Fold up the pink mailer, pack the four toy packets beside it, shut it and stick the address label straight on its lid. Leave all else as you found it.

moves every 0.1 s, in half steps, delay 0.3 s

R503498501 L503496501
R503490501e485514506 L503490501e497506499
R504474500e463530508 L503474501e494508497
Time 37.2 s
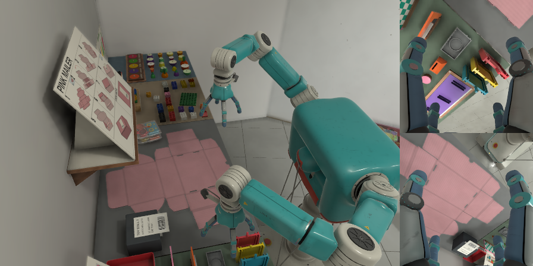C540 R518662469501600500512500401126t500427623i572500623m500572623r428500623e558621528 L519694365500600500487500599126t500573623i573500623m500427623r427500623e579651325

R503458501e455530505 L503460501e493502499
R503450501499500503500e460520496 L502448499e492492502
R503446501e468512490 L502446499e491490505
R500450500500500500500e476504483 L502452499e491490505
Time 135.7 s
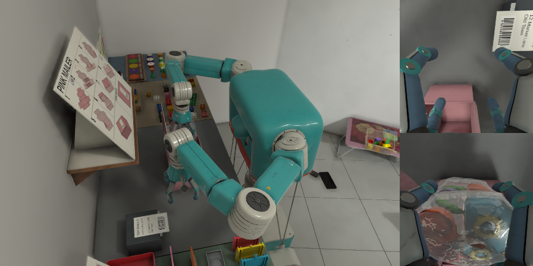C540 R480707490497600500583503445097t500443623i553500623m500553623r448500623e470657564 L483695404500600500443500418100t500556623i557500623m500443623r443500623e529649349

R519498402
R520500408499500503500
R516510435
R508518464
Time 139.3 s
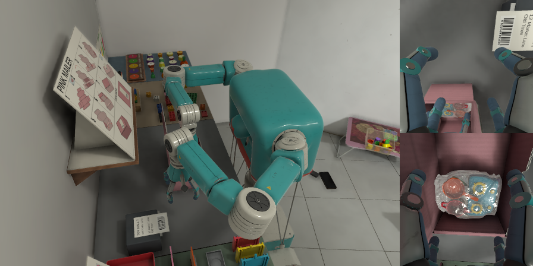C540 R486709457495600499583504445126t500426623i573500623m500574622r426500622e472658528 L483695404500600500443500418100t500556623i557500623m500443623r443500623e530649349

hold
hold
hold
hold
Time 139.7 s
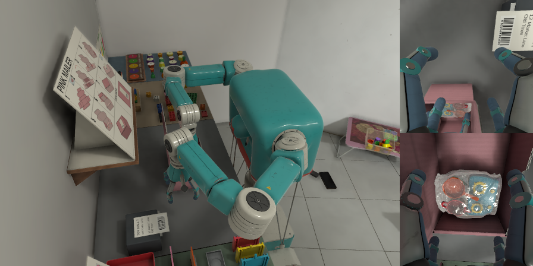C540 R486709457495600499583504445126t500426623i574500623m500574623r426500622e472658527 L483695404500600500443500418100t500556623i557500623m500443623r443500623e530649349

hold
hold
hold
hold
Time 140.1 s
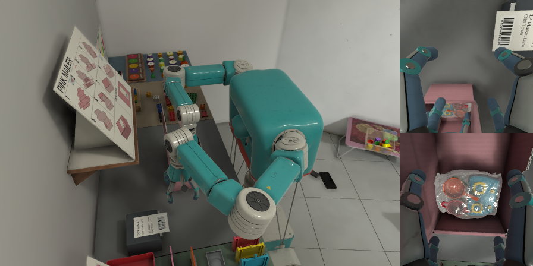C540 R486709457495600499583504445126t500426623i574500623m500574623r426500622e472658527 L483695404500600500443500418100t500556623i557500623m500443623r443500623e530649349

hold
hold
R494496544t500495497i505500497m500504497r495500498
R484496587t500487492i513500492m500512492r487500492
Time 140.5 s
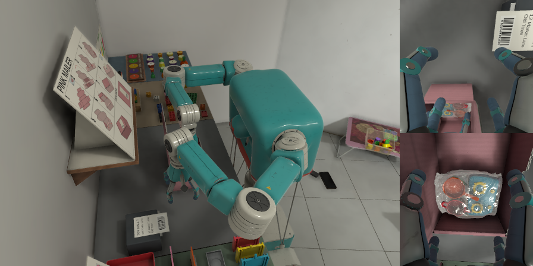C540 R486709457495600499583504445126t500426623i574500623m500574623r426500622e472658527 L483695404500600500443500418100t500556623i557500623m500443623r443500623e530649349

R480494605i512500492
R484494603e491496608
R483494601e500494604
R483494601e507498605
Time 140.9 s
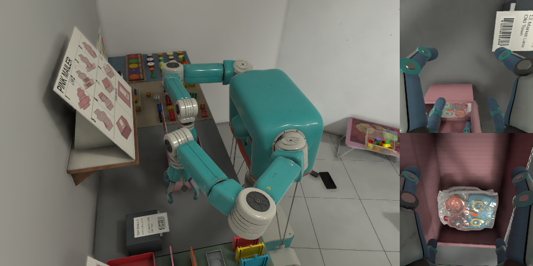C540 R484709469495600499583503445126t500418618i581500619m500580619r419500618e470658537 L483695405500600500443500418100t500556623i557500623m500443623r443500623e530649349

R483494601e516496604
R483494601
R483494601501500497500
R482494600
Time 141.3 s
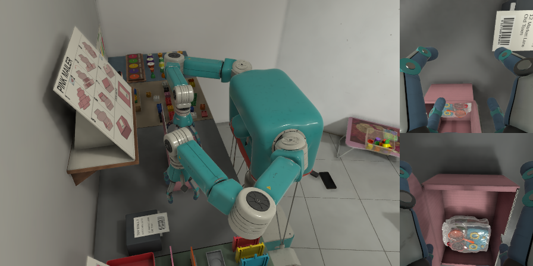C540 R480708492495600499583503445126t500413615i586500615m500586615r413500614e470658560 L483695404500600500443500418100t500556623i557500623m500443623r443500623e530649349

R479494599
R473494595
R450496578
R426498552500502500500
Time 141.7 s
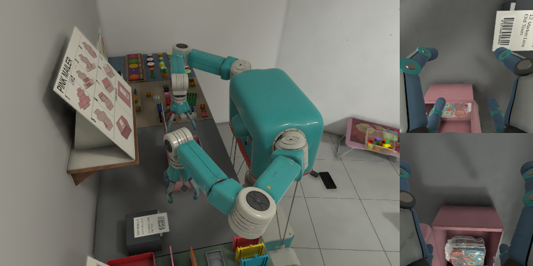C540 R476707514497600499583502445126t500413615i586500614m500586615r413500614e477656584 L483695404500600500443500418100t500556623i557500623m500443623r443500623e530649349

R410500517498504501500
R404500489
R402502476498502501500
R401502475497502504500
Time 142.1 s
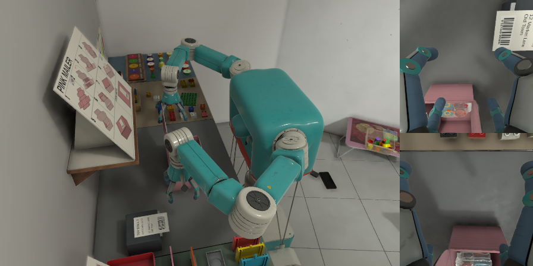C540 R463707529497600498583502444126t500413615i586500614m500586615r413500614e487655598 L483695404500600500443500418100t500556623i557500623m500443623r443500623e530649349

R403502474497502504500e467508445
R403502474496502502500e470502441
R402502472496504502500e471506436
R403502474497504504500
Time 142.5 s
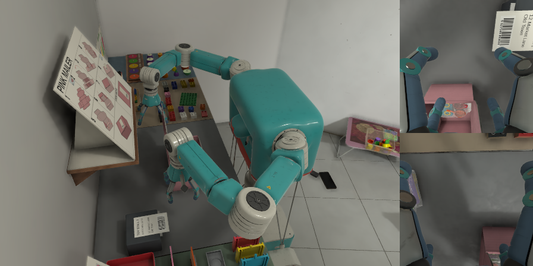C540 R441708524496600497582501443126t500413615i586500614m500586615r413500614e480659590 L483695404500600500443500418100t500556623i557500623m500443623r443500623e530649349

R402508476
R405510477497502504500
R425512482
R445510490
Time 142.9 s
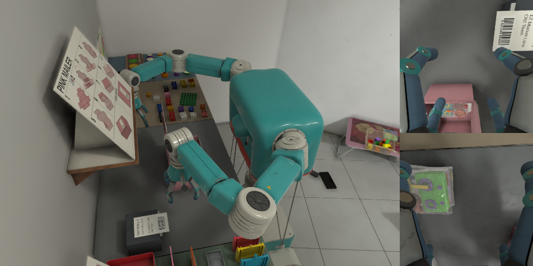C540 R419710519495600495581501441126t500413615i586500614m500586615r413500614e473660575 L483695404500600500443500418100t500556623i557500623m500443623r443500623e530649349

R453510493
R455510492500500500500
R470506495
hold
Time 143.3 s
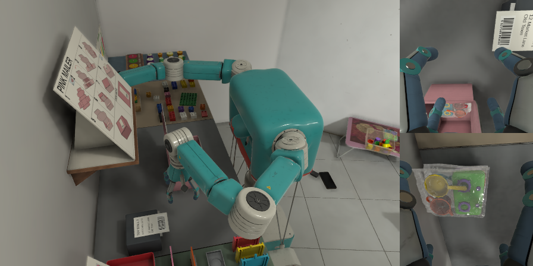C540 R403713516494600494580501441126t500413615i586500614m500586615r413500614e469662557 L483695404500600500443500418100t500556623i557500623m500443623r443500623e530649349

hold
hold
R500544500
R500588500501502502500
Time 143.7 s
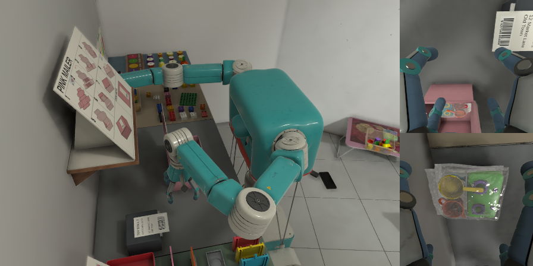C540 R398714515495600494581501441126t500413615i586500614m500586615r413500614e469662543 L483695404500600500443500418100t500556623i557500623m500443623r443500623e530649349

R500590500
R500564500
R504534498
hold
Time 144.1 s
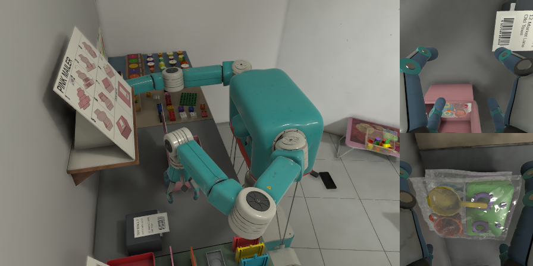C540 R398727515494600494580501440126t500413615i586500614m500586615r413500614e469667542 L483695404500600500443500418100t500556623i557500623m500443623r443500623e530649349

hold
hold
hold
Rt500508505i496500504m500495504r505500504
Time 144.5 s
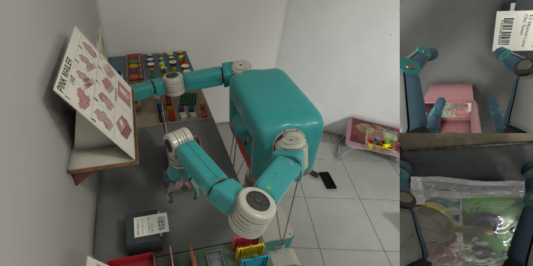C540 R398734515494600494580502440126t500413615i587500614m500586614r413500614e470672540 L483695404500600500443500418100t500556623i557500623m500443623r443500623e530649349

Rt500515509i489500508m500488508r512500508
R500498500i487500508m500487508r513500508
Rt500511504i484500506m500486506r514500506
Rt500508501i484500503m500486503r514500503
Ri489500502m500488502r511500502
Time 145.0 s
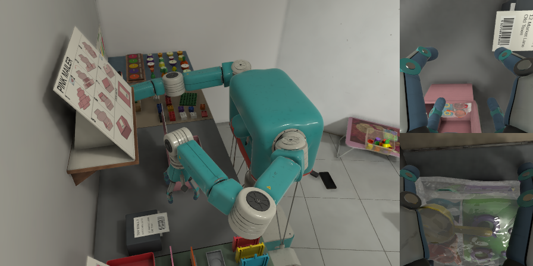C540 R398733515494600494580502440126t500423621i582500618m500581619r419500619e470672540 L483695404500600500443500418100t500556623i557500623m500443623r443500623e530649349

Ri493500501m500493501
Rt500503501i495500501m500495501r505500501
Rt500504501
hold
Rt500504500
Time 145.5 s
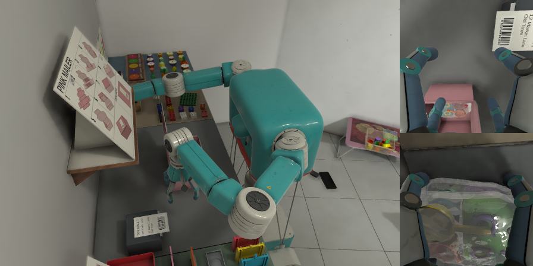C540 R398734515494600494580502440122t500431623i568500622m500567623r433500623e470672539 L483695404500600500443500418100t500556623i557500623m500443623r443500623e530649349

Rt500502501i493500502m500494502r506500502
Rt500506501i487500502m500488502r512500502
Rt500511502i481500502m500482502r518500502
Rm500484502
Rt500509501i485500501m500486501r514500501
Rt500505500i491500500m500493500r507500500
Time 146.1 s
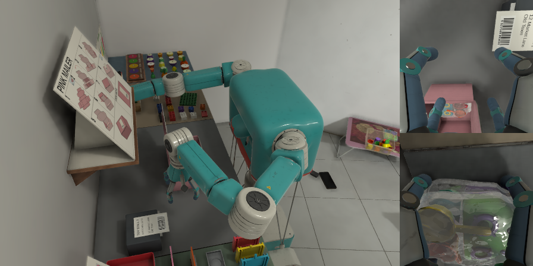C540 R398734515494600494580502440116t500434623i563500623m500563624r437500624e470672539 L483695404500600500443500418100t500556623i557500623m500443623r443500623e530649349

Ri495500500m500496499r503500499
Rm500498499
Rt500503499
Ri496500500
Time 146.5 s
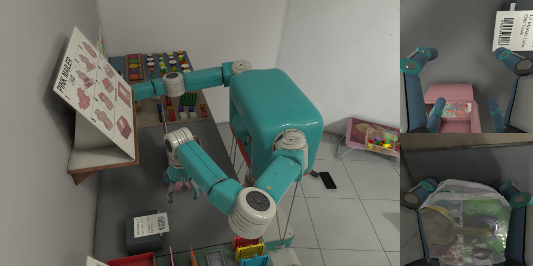C540 R398733515494600494580502440097t500442624i553500624m500552625r448500625e470672538 L483695404500600500443500418100t500556623i557500623m500443623r443500623e530649349

hold
Ri497500500m500497500r503500500
Rm500498500
Rr502500500
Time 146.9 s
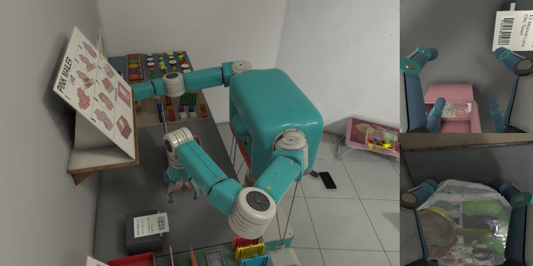C540 R398734515494600494580502440098t500442623i553500624m500554624r446500624e470672538 L483695404500600500443500418100t500556623i557500623m500443623r443500623e530649349

hold
R503494501i498500500
R503478501m500498500
R501456502
R504428500
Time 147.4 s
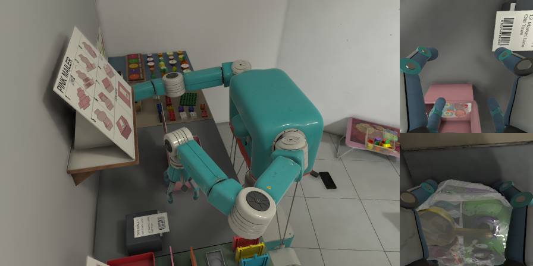C540 R398734515494600494580502440098t500443623i553500623m500554623r445500623e470672539 L483695404500600500443500418100t500556623i557500623m500443623r443500623e530649349

R514410502
R531414507e497458576
R548430511e504464590
R544452511r502500500
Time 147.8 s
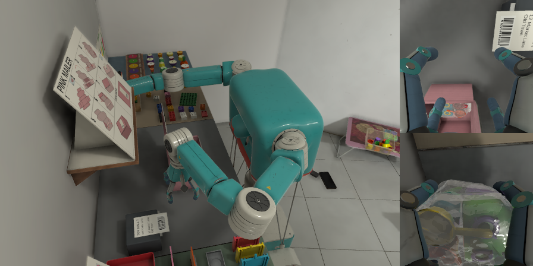C540 R398723515494600494580502440099t500443623i554500623m500555623r445500623e469668543 L483695404500600500443500418100t500556623i557500623m500443623r443500623e530649349

R522474504t500502500
hold
hold
hold
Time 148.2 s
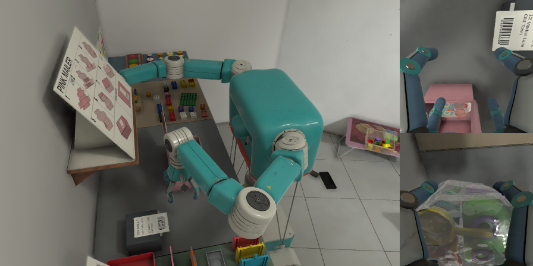C540 R406710517493600494580502440099t500443623i554500623m500555623r445500623e469661559 L483695405500600500443500418100t500556623i557500623m500443623r443500623e530649349

hold
hold
hold
R503496501
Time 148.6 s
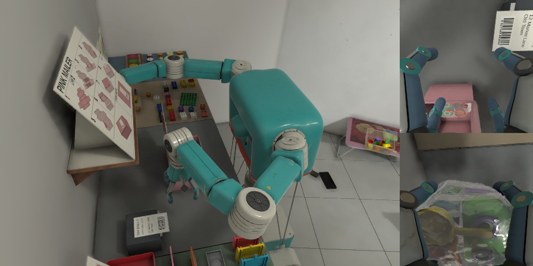C540 R406710516494600494580501440099t500443623i554500623m500555623r445500623e469661560 L483695404500600500443500418100t500556623i557500623m500443623r443500623e530649349

hold
hold
hold
hold
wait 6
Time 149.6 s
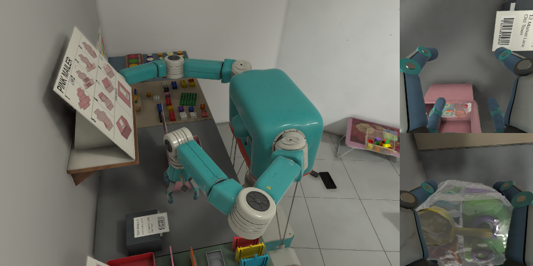C540 R406710516494600494580501440099t500443623i554500623m500555623r445500623e470661560 L483695404500600500443500418100t500556623i557500623m500443623r443500623e530649349

hold
hold
hold
hold
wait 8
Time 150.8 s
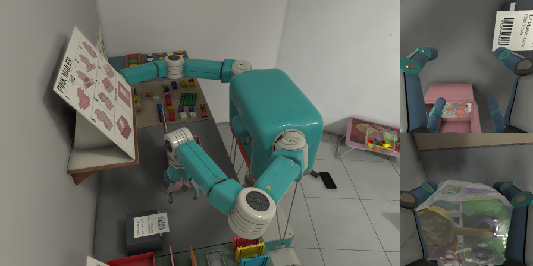C540 R406710516494600494580501440099t500443623i554500623m500555623r445500623e470661560 L483695404500600500443500418100t500556623i557500623m500443623r443500623e530649349

hold
hold
hold
hold
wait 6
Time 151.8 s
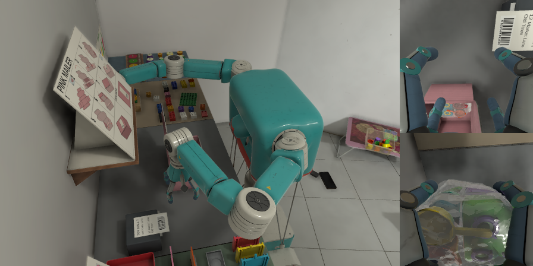C540 R406710516494600494580501440099t500443623i554500623m500555623r445500623e470661560 L483695404500600500443500418100t500556623i557500623m500443623r443500623e530649349

hold
R541494510500498500500
R581492521503498501500
R598492528503498501500
R601492524502498499500e530488584 L503496501
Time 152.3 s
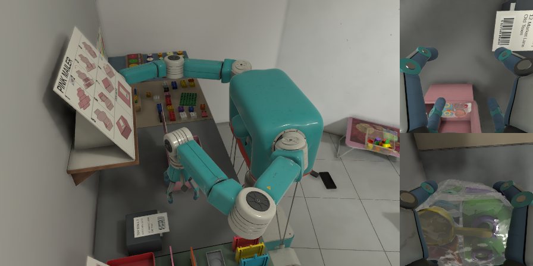C540 R406710516494600494580501440099t500443623i554500623m500555623r445500623e470661560 L483695404500600500443500418100t500556623i557500623m500443623r443500623e530649349

R602492523501498497500
R603492525503498496500
R601494526
R599494525502498499500
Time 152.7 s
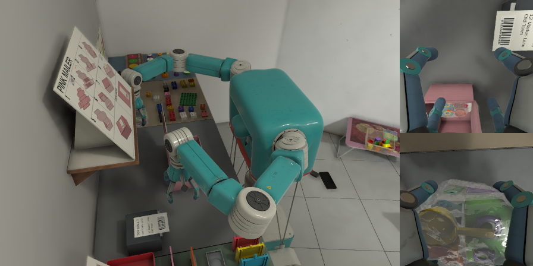C540 R425709521494600496581503442099t500443623i554500623m500555623r445500623e475660579 L483695404500600500443500418100t500556623i557500623m500443623r443500623e530649349

R601492524502496499500
R601492522503496496500
R599492507503498496500
R596496489504498498500e506488503
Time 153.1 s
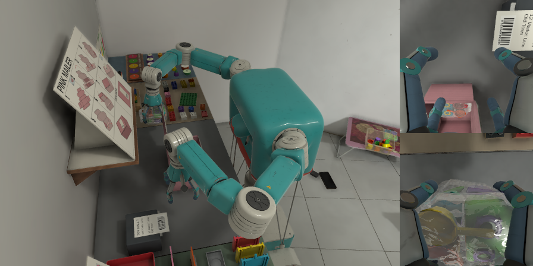C540 R447708526494600497582503443099t500443623i554500623m500555623r445500623e482658592 L483695404500600500443500418100t500556623i557500623m500443623r443500623e530648349

R576496456e479492473
R551496424
R533496406
R524498402500500500500
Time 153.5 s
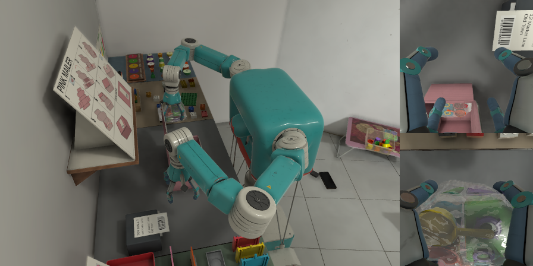C540 R469707527496600499583503444099t500443623i554500623m500555623r445500623e487655598 L483695405500600500443500418100t500556623i557500623m500443623r443500623e530649349

R520498400498500501500
R520498400
R518498400
R518500405
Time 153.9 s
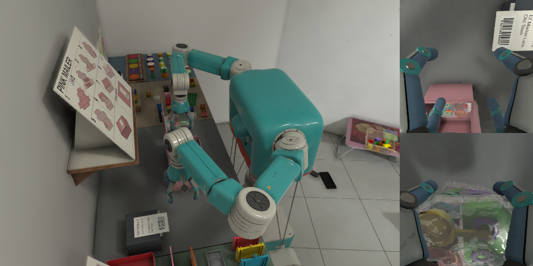C540 R477707508496600500583503445099t500443623i554500623m500555623r445500623e476656581 L483695404500600500443500418100t500556623i557500623m500443623r443500623e530649349

R513510430
R507518462
R504522487498500501500
R503526496
